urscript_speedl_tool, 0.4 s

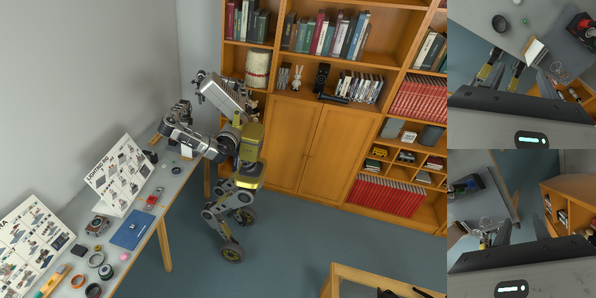R -135 986 1825, 0 100 -1, 43 1 90, 42. L -207 985 1389, -1 100 1, 1 -1 100, 66. Base. Camera 1227, 2 62 78, 100 -3 0

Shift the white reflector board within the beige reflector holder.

speedl(in_tool([0.000, 0.000, 0.000, 0.00, 0.00, 0.00]), a=5) # right
rq_move(157) # right
speedl(in_tool([0.011, 0.054, 0.050, 0.01, -0.01, 0.41]), a=5) # left
rq_move(180) # left
set_base([0.000, 0.000, 0.000])
